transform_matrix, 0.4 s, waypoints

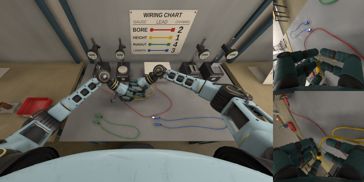R 454 31 84, -19 74 -65, -22 -68 -70, 31, tips 19 -24 109, 19 23 109, -19 22 107, -19 -22 107. L 402 18 88, -22 -68 -70, 21 67 -71, 2, tips 19 11 106, 19 -8 104, -19 -12 107, -19 12 107. Base. Head 0 57. Camera 124 0 618, 54 0 -84, 0 -100 0
right matrix: 0.955 -0.224 -0.194 0.454 -0.009 -0.676 0.737 0.031 -0.297 -0.702 -0.648 0.084; gripper: 0.031; thumb: 0.019 -0.024 0.109; index: 0.019 0.023 0.109; middle: -0.019 0.022 0.107; ring: -0.019 -0.022 0.107
left matrix: -0.954 0.208 -0.217 0.402 0.301 0.670 -0.679 0.018 0.004 -0.713 -0.702 0.088; gripper: 0.002; thumb: 0.019 0.011 0.106; index: 0.019 -0.008 0.104; middle: -0.019 -0.012 0.107; ring: -0.019 0.012 0.107
base: 0.000 0.000 0.000
head: -0.002 0.999

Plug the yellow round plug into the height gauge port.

right matrix: 0.974 -0.223 -0.038 0.458 -0.128 -0.679 0.723 0.028 -0.187 -0.699 -0.690 0.084; index: 0.019 0.024 0.109; middle: -0.019 0.023 0.109; ring: -0.019 -0.024 0.109
left matrix: -0.952 0.218 -0.214 0.402 0.306 0.673 -0.674 0.018 -0.003 -0.707 -0.707 0.088; gripper: 0.003; thumb: 0.019 0.012 0.106; middle: -0.019 -0.008 0.104; ring: -0.019 0.008 0.104
head: -0.004 0.998
